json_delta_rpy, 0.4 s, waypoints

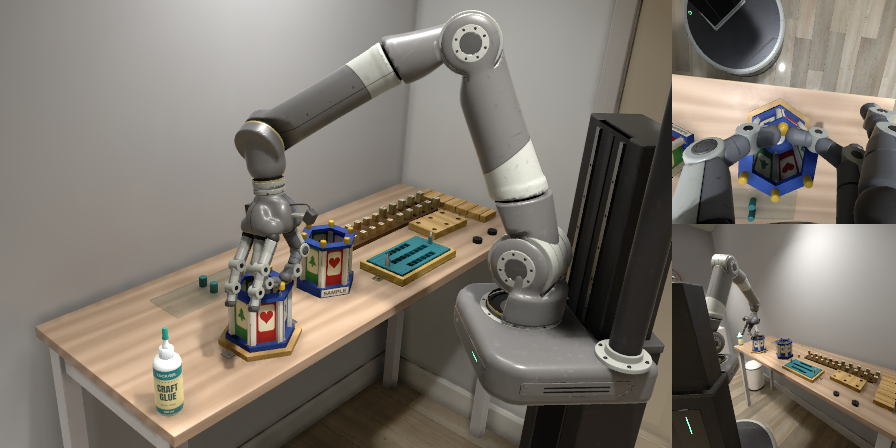R 500 -96 151, -12 18 -98, 69 73 5, 5, tips 0 -16 158, 30 102 173, 0 13 160, -30 101 173. Base. Camera 524 1062 788, -10 -91 -40, -100 9 4

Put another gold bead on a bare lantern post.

{"arm": {"position": {"x": 0.5, "y": -0.6, "z": -3.6}, "rotation": {"roll": 0.1, "pitch": -0.2, "yaw": -0.1}, "grip": 0.00, "thumb": {"thumb_x": 0.0, "thumb_y": 17.0, "thumb_z": -11.0}, "index": {"index_x": 0.0, "index_y": -3.9, "index_z": 1.4}, "middle": {"middle_x": 0.0, "middle_y": -25.0, "middle_z": -17.0}, "ring": {"ring_x": 0.0, "ring_y": -2.6, "ring_z": 1.1}}}
